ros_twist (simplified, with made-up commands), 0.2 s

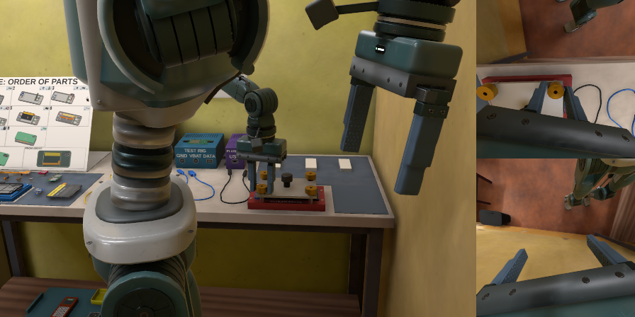R 223 -331 337, -17 2 -98, -1 100 2, 110. L 254 288 53, 0 0 -100, -83 55 0, 33. Base. Camera 1 -751 500, 18 93 -33, 98 -20 -3

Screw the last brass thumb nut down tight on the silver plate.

right_twist: {linear: {x: 0.000, y: 0.000, z: 0.000}, angular: {x: 0.00, y: 0.00, z: 0.00}}
right_gripper: {position: 0.110}
left_twist: {linear: {x: 0.000, y: 0.000, z: 0.000}, angular: {x: 0.00, y: 0.00, z: -0.85}}
left_gripper: {position: 0.023}
cmd_vel: {linear: {x: 0.000, y: 0.000}, angular: {z: 0.00}}
